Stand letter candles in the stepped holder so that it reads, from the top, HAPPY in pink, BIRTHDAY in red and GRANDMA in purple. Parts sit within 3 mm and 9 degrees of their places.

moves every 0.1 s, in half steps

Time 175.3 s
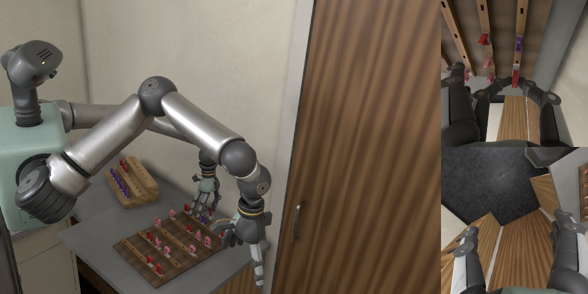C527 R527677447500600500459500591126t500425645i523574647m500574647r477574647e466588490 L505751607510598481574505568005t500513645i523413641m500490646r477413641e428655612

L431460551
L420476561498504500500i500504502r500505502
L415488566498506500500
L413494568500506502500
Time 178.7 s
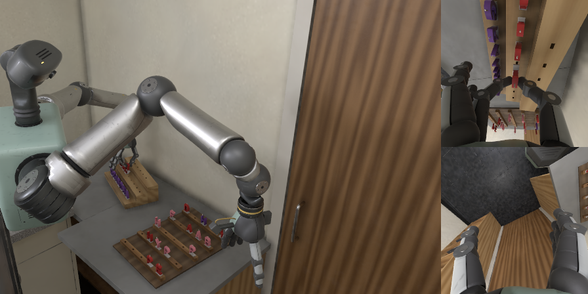C527 R527677448500600500459500591126t500425645i523574647m500574647r477574647e467589490 L403753692506598479586506551005t500513645i523422645m500490646r477422645e365649648

L499506492502502498500
L499506494501502496500
L499506494502500498500
L499506496
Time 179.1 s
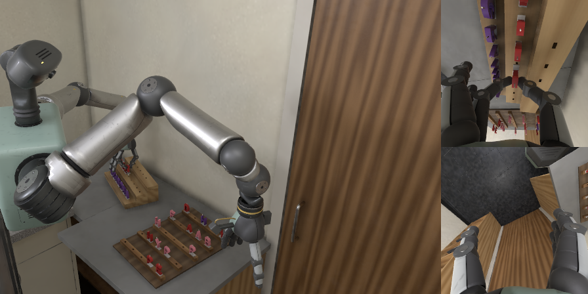C527 R526677448500600500459500591126t500425645i523574647m500574647r477574647e467589490 L403755692507598480586504550005t500513645i523422645m500490646r477422645e363650648

L499506496
L499506496
L497504496
L497502496
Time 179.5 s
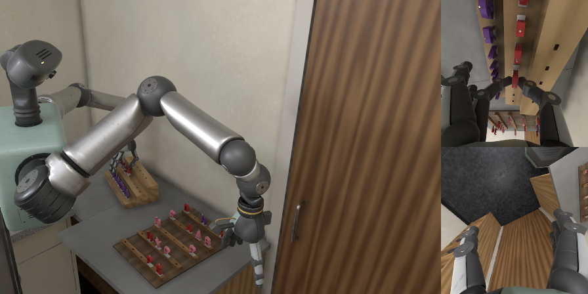C527 R527677448500600500459500591126t500425645i523574647m500574647r477574647e467589490 L403757692507598480586504550005t500513645i523422645m500490646r477422645e363650648

L497502496
L499504496
L499506496
L499508496
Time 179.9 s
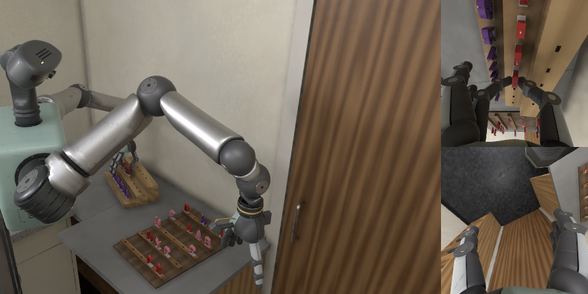C527 R526677448500600500459500591126t500425645i523574647m500574647r477574647e467589490 L403758692507598480586504550005t500513645i523422645m500490646r477422645e364651648

L499508496
L499506496
L497502496
L497502496
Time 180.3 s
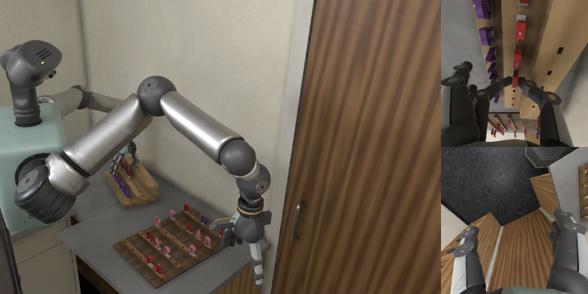C527 R527677448500600500459500591126t500425645i523574647m500574647r477574647e467589490 L403760692507598480586504550005t500513645i523422645m500490646r477422645e365652648

hold
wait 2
Lt500495498m500507497
Lt500499500m500501500
Lt500501500m500499500
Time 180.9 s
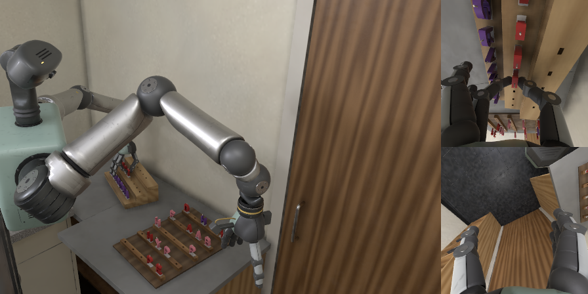C527 R527677448500600500459500591126t500425645i523574647m500574647r477574647e467589490 L403760692507598480586504550006t500513645i523422645m500490647r477422645e365653648

hold
Lt500502500m500500499
Lm500499500
Lt500505500m500496500
